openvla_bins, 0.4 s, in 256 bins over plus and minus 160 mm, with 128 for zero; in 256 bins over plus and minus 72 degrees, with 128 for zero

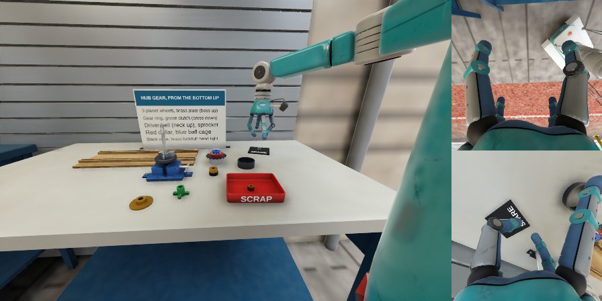R 134 -65 592, 0 95 31, -100 -2 6, 26, tips 0 -20 123, 95 0 110, 0 20 123, -96 0 109. L -456 80 30, 0 95 32, 70 -23 68, 126, tips 0 73 123, 73 0 123, 0 -73 123, -73 0 123. Base. Head -46 18. Camera 216, 0 -95 -32

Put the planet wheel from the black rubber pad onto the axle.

141 137 183 128 122 126 53 128 128 128 128 128 128 128 128 128 128 128 128 128 128 128 128 128 128 255 128 128 128 128 128 128 128 128 128 128 128 128 128 128 128 128 128
